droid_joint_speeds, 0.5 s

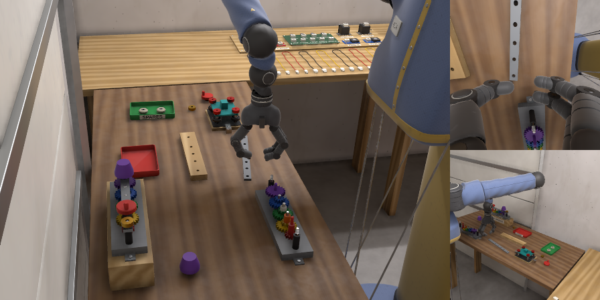R joints 100 25 -119 131 -66 -8 20, 514 -69 73, -1 -1 -100, -99 15 1, 34, tips 0 -31 160, 15 25 159, -15 25 159. Torso joints 794. Base. Camera 884 1309 915, -17 -85 -50, -98 18 2

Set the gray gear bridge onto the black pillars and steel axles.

[-0.04, 0.41, -0.18, 0.01, 0.08, -0.16, -0.41, 0.79, 0.000, 0.003, 0.000, 0.000, 0.000, 0.000, 0.000, 0.000, 0.000, 0.000, 0.000, 0.000, 0.000]
